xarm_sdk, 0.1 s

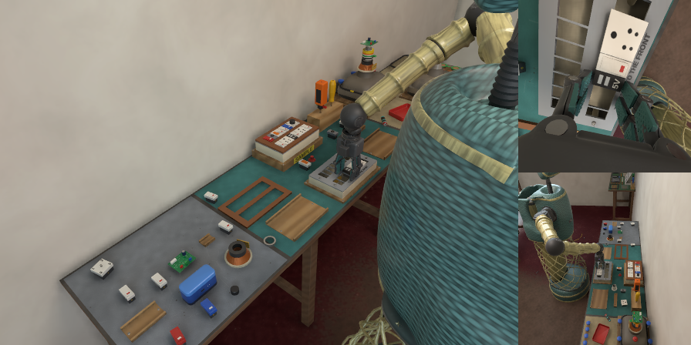R 577 -222 63, 1 0 -100, -97 -24 -1, 53. Camera -212 623 933, 68 -40 -61, -55 -84 -6
arm.set_servo_cartesian([576.9, -222.0, 62.7, -179.3, -0.5, -76.0])
arm.set_gripper_position(399)

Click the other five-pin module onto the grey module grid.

arm.set_servo_cartesian([577.1, -222.5, 64.0, -179.3, -0.3, -76.0])
arm.set_gripper_position(453)
